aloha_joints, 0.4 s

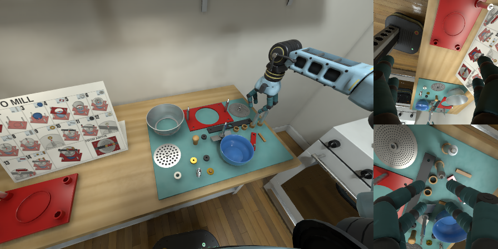R joints 101 57 -105 75 -83 86 -14, 539 -392 993, 0 0 -100, -86 -50 0, 28, tips 19 -22 131, 19 22 131, -19 22 131, -19 -22 131. L joints 93 116 -59 113 -63 116 28, 248 472 1162, 8 -22 -97, 93 36 0, 112, tips 19 66 131, 19 -66 131, -19 -66 131, -19 66 131. Torso joints 715. Base. Camera 129 -13 1412, 64 -11 -76, -17 -99 0
[1.626, 2.026, -1.031, 1.967, -1.095, 2.019, 0.490, 1.00, 0.019, 0.066, 0.131, 0.019, -0.066, 0.131, -0.019, -0.066, 0.131, -0.019, 0.066, 0.131, 1.767, 1.001, -1.828, 1.309, -1.445, 1.510, -0.236, 0.25, 0.019, -0.022, 0.131, 0.019, 0.022, 0.131, -0.019, 0.022, 0.131, -0.019, -0.022, 0.131, 0.715, 0.000, 0.000, 0.000]

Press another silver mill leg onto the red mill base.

[1.625, 2.025, -1.031, 1.966, -1.096, 2.019, 0.490, 1.00, 0.019, 0.066, 0.131, 0.019, -0.066, 0.131, -0.019, -0.066, 0.131, -0.019, 0.066, 0.131, 1.681, 1.027, -1.847, 1.321, -1.469, 1.410, -0.242, 0.26, 0.019, -0.022, 0.131, 0.019, 0.022, 0.131, -0.019, 0.022, 0.131, -0.019, -0.021, 0.131, 0.715, 0.000, 0.000, 0.000]
